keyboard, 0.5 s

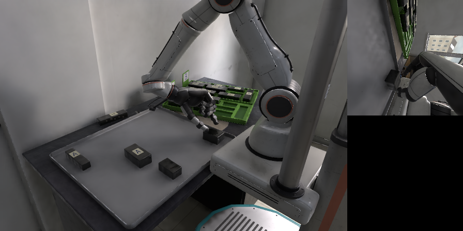R 150 501 878, 61 61 -51, 64 0 77, 31, tips 22 29 176, 22 103 178, 9 61 105, -14 57 94, -30 55 85. Camera 573, 0 46 89, 100 0 0

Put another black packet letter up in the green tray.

> f8 s1 z12 thumb 0 -8 0 index 0 10 0
